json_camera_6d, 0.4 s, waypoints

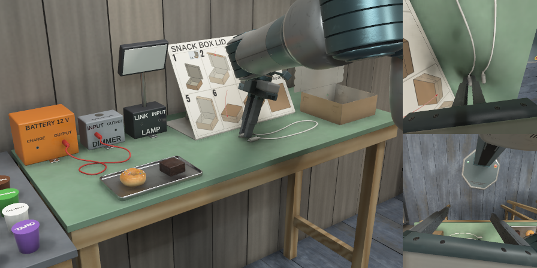R 409 -207 1030, 2 93 36, -90 17 -40, 128. L 135 -5 1397, -25 95 19, 53 30 -79, 12. Base. Camera 522, -2 -93 -36
{"right": {"position": [0.409, -0.207, 1.030], "rotation": [0.431, 0.321, -0.844, -0.902, 0.170, -0.396], "gripper": 0.128}, "left": {"position": [0.135, -0.005, 1.397], "rotation": [0.807, 0.095, 0.582, 0.535, 0.300, -0.790], "gripper": 0.012}, "base": [0.000, 0.000, 0.000]}

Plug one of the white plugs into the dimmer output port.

{"right": {"position": [0.409, -0.207, 1.030], "rotation": [0.431, 0.321, -0.844, -0.902, 0.170, -0.396], "gripper": 0.128}, "left": {"position": [0.119, -0.049, 1.372], "rotation": [0.870, 0.140, 0.472, 0.410, 0.325, -0.852], "gripper": 0.000}, "base": [0.000, 0.000, 0.000]}
